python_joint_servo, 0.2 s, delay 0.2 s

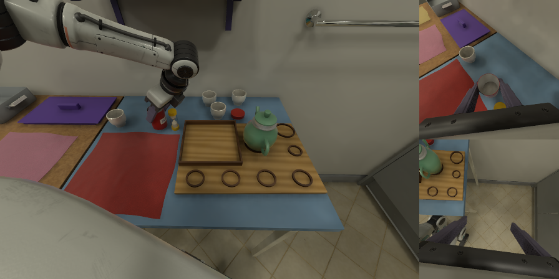R joints 126 77 -96 118 105 -98 26, 395 -338 959, 24 7 -97, 30 -95 0, 128. L joints 120 42 -129 104 83 -95 138, 472 384 837, 6 58 -81, 99 -10 0, 54. Torso joints 220. Base. Camera 143 32 1187, 62 27 -74, 41 -91 0
right.servo_j([2.193, 1.342, -1.675, 2.059, 1.829, -1.719, 0.448])
right.gripper.move(0.128)
left.servo_j([2.088, 0.741, -2.251, 1.816, 1.452, -1.659, 2.415])
left.gripper.move(0.054)
torso.move(0.220)
base.move(0.000, 0.000, 0.000)

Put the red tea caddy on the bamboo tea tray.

right.servo_j([2.193, 1.342, -1.675, 2.058, 1.830, -1.720, 0.448])
left.servo_j([2.231, 0.802, -2.201, 1.894, 1.468, -1.718, 2.232])
left.gripper.move(0.046)
